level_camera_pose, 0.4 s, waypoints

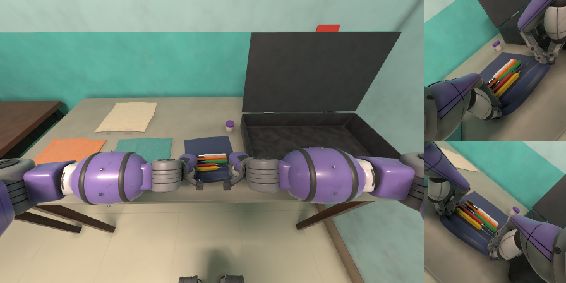R 81 482 262, -1 100 3, -17 -3 98, 0, tips 14 40 125, 25 47 125, 5 51 125, -10 43 56. L -77 503 267, 1 100 1, -17 1 -99, 0, tips 15 -37 125, 22 -48 125, 5 -48 126, -13 -47 122. Base. Head 0 49. Camera 519, 0 75 66, 100 0 0
R520620316499600503483497598000t500500500i500500500m500500500r500500500 L481626317501600501483501401000t500500500i500500500m500500500r500500500 B500500500 E500500

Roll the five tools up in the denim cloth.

R520620316500600502483498598000t505531485i494487494m499486493 L480624317500600501483501401000t504467485i496518491m500509494 E502499
